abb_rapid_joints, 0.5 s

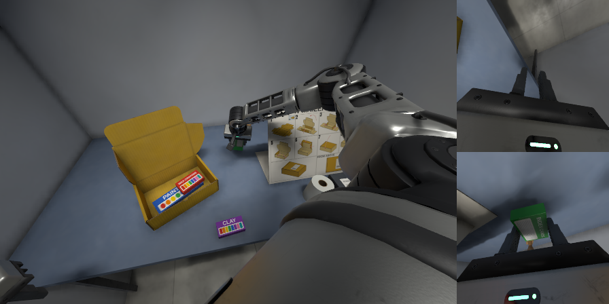R joints 87 59 -117 88 -120 57 -88, 504 -427 68, 29 -31 -91, 73 68 0, 53. L joints 93 67 -111 130 -107 73 -90, 343 246 134, 10 0 -99, -40 92 -4, 24. Torso joints 466. Base. Head -39 45. Camera 104 -51 542, 56 -44 -70, -62 -78 0
T_ROB_R: MoveAbsJ [87.0,59.3,-117.4,88.3,-120.2,57.2,-87.7], vmax, fine, tool0;
T_ROB_R: g_MoveTo 52.9;
T_ROB_L: MoveAbsJ [93.1,66.6,-111.4,130.2,-107.0,72.6,-90.1], vmax, fine, tool0;
T_ROB_L: g_MoveTo 24.0;
Set_torso [466.4];
Set_base [0.0,0.0,0.0];
Set_head [-38.5,44.7];

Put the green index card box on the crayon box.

T_ROB_R: MoveAbsJ [89.5,60.9,-116.5,90.5,-118.9,60.2,-89.4], vmax, fine, tool0;
T_ROB_R: g_MoveTo 43.0;
T_ROB_L: MoveAbsJ [93.0,66.7,-111.4,130.2,-107.0,72.6,-90.1], vmax, fine, tool0;
